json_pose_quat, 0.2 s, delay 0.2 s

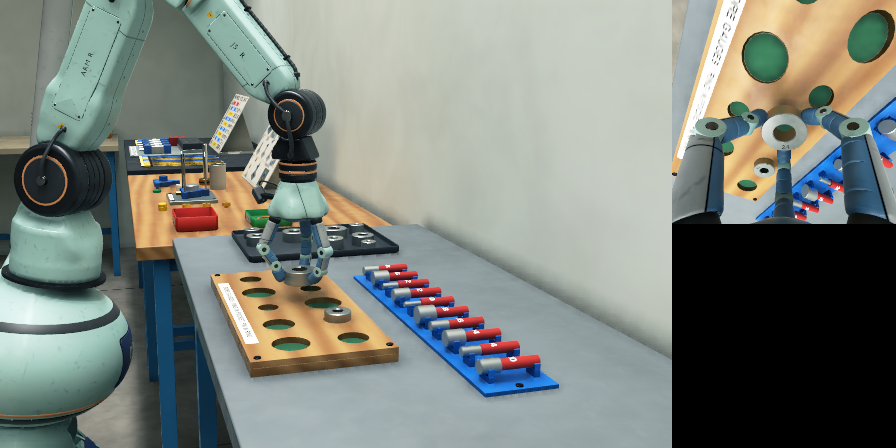R 322 -175 53, 0 1 -100, 100 5 0, 45, tips 0 -30 146, 27 15 146, -27 15 146. Base. Camera 53 -1337 380, 27 94 -20, 96 -27 0
{"arm": {"position": [0.322, -0.175, 0.053], "rotation": [0.003, -0.690, -0.724, -0.004], "gripper": 0.045, "thumb": [0.000, -0.030, 0.146], "index": [0.027, 0.015, 0.146], "middle": [-0.027, 0.015, 0.146]}, "base": [0.000, 0.000, 0.000]}

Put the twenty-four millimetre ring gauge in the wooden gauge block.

{"arm": {"position": [0.296, -0.274, 0.054], "rotation": [0.000, -0.698, -0.716, 0.002], "gripper": 0.030, "thumb": [0.000, -0.012, 0.139], "index": [0.002, 0.003, 0.134], "middle": [-0.002, 0.002, 0.134]}}
